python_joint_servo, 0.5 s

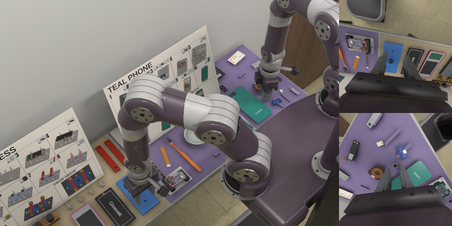R joints 8 33 49 96 3 2 -69, 346 -229 31, -1 0 -100, -84 54 1, 27. L joints 39 32 31 114 3 3 -43, 287 373 91, 0 0 -100, 0 100 0, 45. Torso joints 805. Base. Camera -296 679 1401, 48 -35 -81, -63 -77 -4
right.servo_j([0.142, 0.582, 0.861, 1.676, 0.059, 0.032, -1.199])
right.gripper.move(0.027)
left.servo_j([0.685, 0.554, 0.537, 1.998, 0.056, 0.048, -0.746])
left.gripper.move(0.045)
torso.move(0.805)
base.move(0.000, 0.000, 0.000)

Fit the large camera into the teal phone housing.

right.servo_j([0.151, 0.553, 0.997, 1.552, 0.151, 0.046, -1.309])
right.gripper.move(0.022)
left.servo_j([0.685, 0.549, 0.507, 2.024, 0.044, 0.056, -0.733])
torso.move(0.798)
